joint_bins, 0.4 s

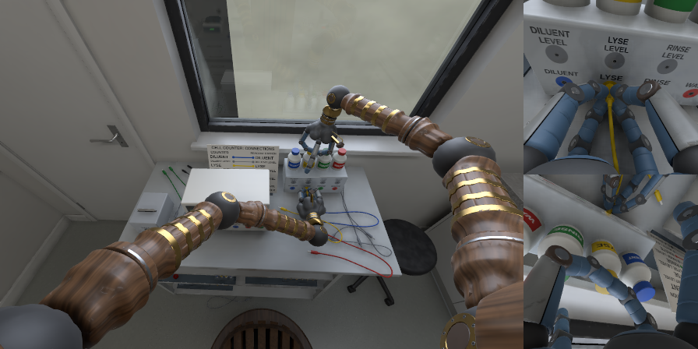R joints 37 78 -92 71 89 -81 -39, 803 -230 1057, -5 18 -98, 32 93 15, 0, tips 0 -10 150, 115 0 177, 0 6 150, -129 0 171. L joints -14 55 -113 62 -11 -78 -95, 716 -231 873, 95 -5 -32, 22 -62 76, 7, tips 0 12 178, 14 -3 179, 0 -14 178, -12 -2 178. Torso joints 501. Base. Head 0 50. Camera 109 -3 1742, 64 0 -77, 0 -100 0

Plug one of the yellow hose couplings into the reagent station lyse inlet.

129 128 128 130 128 128 129 0 128 128 128 128 128 128 128 129 128 128 128 128 129 127 127 135 127 121 128 0 128 128 128 128 128 128 128 128 128 128 128 128 128 128 128 128 128 128
